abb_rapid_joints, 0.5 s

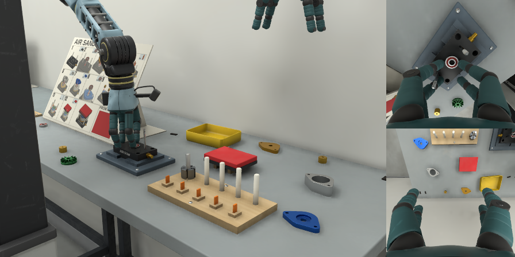R joints 99 54 -98 112 -85 88 147, 444 -200 1214, 0 0 -100, 0 100 0, 112, tips 19 -66 131, 19 66 131, -19 66 131, -19 -66 131. L joints 65 38 -124 120 -139 61 -38, 251 117 932, 3 -4 -100, -76 -65 1, 24, tips 18 21 130, 19 -19 131, -19 -21 131, -19 21 131. Torso joints 933. Base. Camera -315 -682 1258, 68 68 -29, 71 -71 -1
T_ROB_R: MoveAbsJ [98.8,53.7,-97.6,111.6,-85.4,87.7,147.5], vmax, fine, tool0;
T_ROB_R: g_MoveTo 111.7;
T_ROB_R: Set_thumb [18.6,-65.9,131.1];
T_ROB_R: Set_index [18.6,65.7,131.2];
T_ROB_R: Set_middle [-18.6,65.7,131.2];
T_ROB_R: Set_ring [-18.6,-65.7,131.2];
T_ROB_L: MoveAbsJ [65.3,37.9,-124.3,120.4,-139.4,60.8,-37.8], vmax, fine, tool0;
T_ROB_L: g_MoveTo 23.6;
T_ROB_L: Set_thumb [18.5,20.6,130.4];
T_ROB_L: Set_index [18.6,-19.2,130.5];
T_ROB_L: Set_middle [-18.6,-21.2,130.8];
T_ROB_L: Set_ring [-18.6,21.2,130.8];
Set_torso [932.9];
Set_base [0.0,0.0,0.0];

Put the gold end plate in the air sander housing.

T_ROB_R: MoveAbsJ [97.5,51.2,-98.1,110.5,-86.5,86.2,148.9], vmax, fine, tool0;
T_ROB_R: g_MoveTo 105.6;
T_ROB_R: Set_thumb [18.6,-60.9,131.2];
T_ROB_R: Set_index [18.6,60.7,131.2];
T_ROB_R: Set_middle [-18.6,60.7,131.2];
T_ROB_R: Set_ring [-18.6,-60.7,131.2];
T_ROB_L: MoveAbsJ [66.7,38.9,-123.9,122.8,-138.4,62.1,-37.9], vmax, fine, tool0;
T_ROB_L: g_MoveTo 27.5;
T_ROB_L: Set_thumb [18.5,21.7,130.4];
T_ROB_L: Set_index [18.6,-21.8,130.8];
T_ROB_L: Set_middle [-18.6,-22.6,131.0];
T_ROB_L: Set_ring [-18.6,22.6,131.0];
Set_base [-0.1,-0.1,0.0];
